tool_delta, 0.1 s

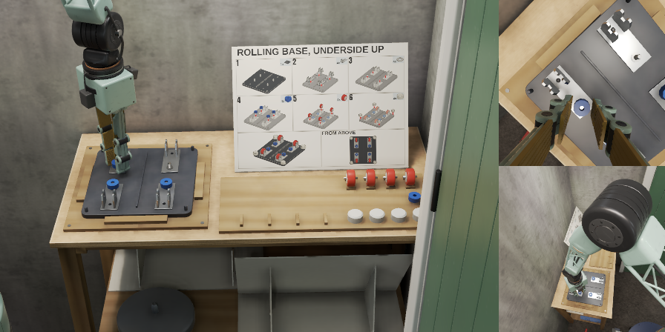R -340 1091 1572, 0 100 0, 64 0 -77, 35. Base. Camera 1145, -1 58 81, 100 2 0

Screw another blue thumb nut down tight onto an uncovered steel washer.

R500500500500500459500 B500500500
